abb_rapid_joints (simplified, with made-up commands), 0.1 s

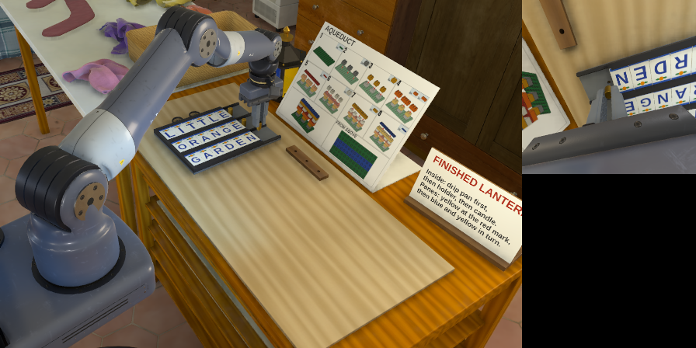R joints -15 73 36 0 72 112, 684 172 71, -1 0 -100, -99 11 1, 10. Torso joints 539. Base. Camera -182 -664 878, 56 53 -64, 72 -69 6
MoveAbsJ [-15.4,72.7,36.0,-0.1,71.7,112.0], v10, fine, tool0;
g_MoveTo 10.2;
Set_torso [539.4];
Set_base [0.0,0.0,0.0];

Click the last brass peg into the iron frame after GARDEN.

MoveAbsJ [-15.4,73.1,36.2,-0.1,71.1,111.9], v20, fine, tool0;
g_MoveTo 0.1;
Set_base [0.0,-0.1,0.0];
